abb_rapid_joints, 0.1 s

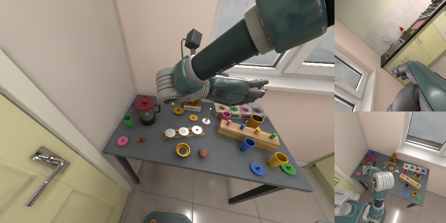R joints 151 6 -138 121 -83 115 54, 455 -187 430, 78 -61 -12, -61 -79 -3, 96, tips 15 -12 123, 21 106 124, 4 106 125, -13 107 122, -28 104 102. Torso joints 685. Base. Head 5 45. Camera 133 4 590, 71 6 -70, 8 -100 0
MoveAbsJ [151.2,5.8,-138.4,120.6,-82.9,115.2,53.6], vmax, fine, tool0;
g_MoveTo 96.0;
Set_thumb [14.9,-12.0,123.1];
Set_index [21.1,105.6,124.2];
Set_middle [3.9,106.3,125.3];
Set_ring [-12.6,106.7,121.6];
Set_little [-28.1,104.4,102.2];
Set_torso [685.2];
Set_base [0.0,0.0,0.0];
Set_head [4.6,44.6];

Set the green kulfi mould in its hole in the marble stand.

Set_base [-1.2,-16.7,5.0];
